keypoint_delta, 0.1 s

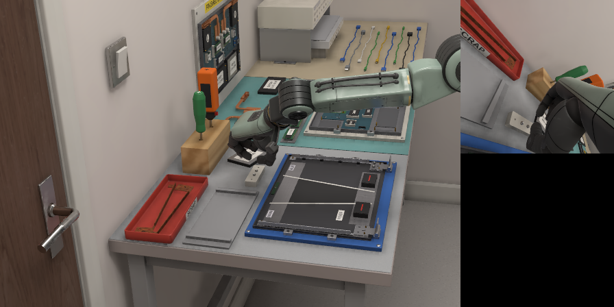R 27 712 1509, 12 91 39, -84 -12 54, 5, tips 22 38 129, 24 73 131, 8 52 90, -13 49 79. Base. Camera 753, -2 42 91, 100 5 0

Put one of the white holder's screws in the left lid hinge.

R497512504495499502503500498t500500500i500498499m500500498r500500499 B500500500
